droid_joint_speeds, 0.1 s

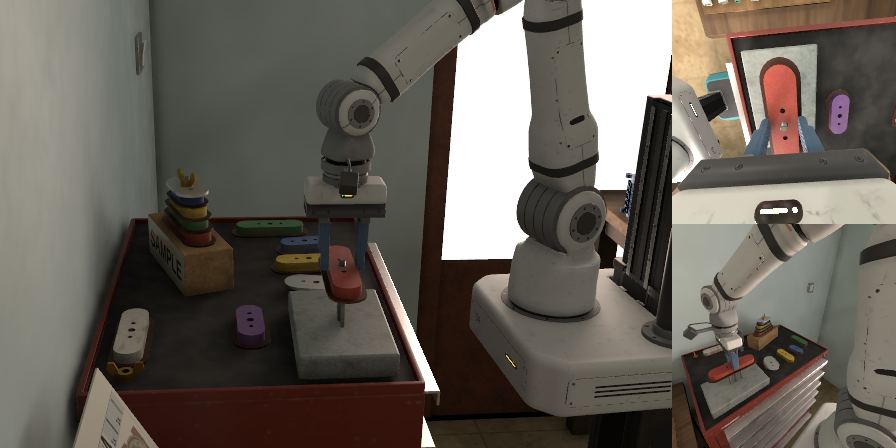R joints -17 7 119 0 54 -69, 450 117 1092, 0 0 -100, 100 -7 0, 40. Torso joints 540. Base. Camera 691 1249 1568, -19 -92 -34, -98 19 3

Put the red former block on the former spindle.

[0.00, 0.19, 0.13, 0.00, -0.31, 0.00, 0.74, 0.000, 0.000, 0.000, 0.00]
